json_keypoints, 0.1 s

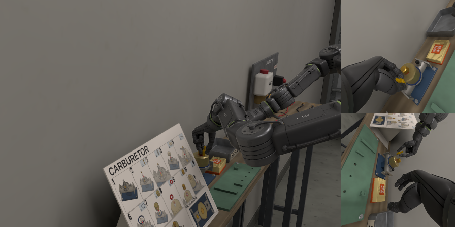R 505 -181 134, 44 -13 -89, 53 84 14, 40, tips 12 14 105, 20 66 106, 6 66 105, -8 34 55, -18 33 50. L 576 27 126, -1 0 -100, -93 38 1, 8, tips 13 -28 104, 20 -49 105, 5 -48 106, -8 -35 50, -18 -34 45. Base. Camera 95 1419 661, 39 -88 -27, -91 -42 5
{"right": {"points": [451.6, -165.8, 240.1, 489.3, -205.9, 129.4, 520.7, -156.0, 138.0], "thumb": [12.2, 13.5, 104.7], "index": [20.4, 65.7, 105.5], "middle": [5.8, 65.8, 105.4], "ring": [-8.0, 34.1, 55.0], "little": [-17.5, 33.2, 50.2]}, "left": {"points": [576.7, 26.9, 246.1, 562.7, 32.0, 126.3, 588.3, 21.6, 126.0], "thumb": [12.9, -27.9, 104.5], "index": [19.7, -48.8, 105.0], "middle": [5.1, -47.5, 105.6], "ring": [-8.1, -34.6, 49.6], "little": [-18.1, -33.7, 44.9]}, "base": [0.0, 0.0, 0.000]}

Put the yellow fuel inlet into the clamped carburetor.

{"right": {"points": [451.7, -166.0, 240.0, 489.3, -206.2, 129.2, 520.8, -156.1, 137.9], "thumb": [12.3, 13.3, 104.7], "index": [20.4, 65.8, 105.5], "middle": [5.7, 65.8, 105.4], "little": [-17.3, 33.2, 50.3]}, "left": {"points": [595.1, 44.9, 225.3, 585.7, 47.6, 105.3, 604.9, 41.9, 105.4], "thumb": [12.9, -34.0, 103.0], "index": [19.1, -45.9, 104.1], "middle": [5.0, -43.8, 103.8], "ring": [-8.1, -34.7, 49.5], "little": [-17.9, -33.7, 44.8]}, "base": [-0.1, 0.0, 0.000]}
